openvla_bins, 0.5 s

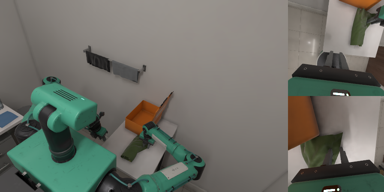R 18 368 1248, -9 76 64, 87 37 -32, 24. L -266 271 1081, 13 68 72, 87 26 -41, 20. Base. Camera 1063, 10 -79 -61

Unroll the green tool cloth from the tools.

129 128 128 127 128 127 37 128 128 128 128 128 128 47 128 128 128
